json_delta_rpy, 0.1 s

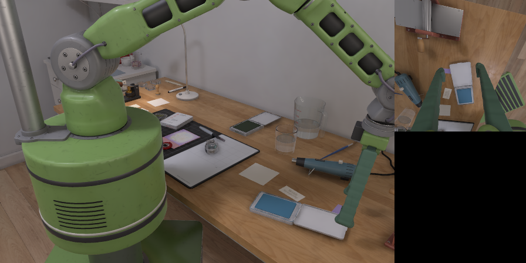R -12 -649 835, 5 10 -99, -89 45 0, 108. Camera -719 -315 1385, 90 6 -44, 6 -100 -2

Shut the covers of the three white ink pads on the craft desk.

{"arm": {"position": {"x": 0.5, "y": -0.2, "z": -3.3}}}
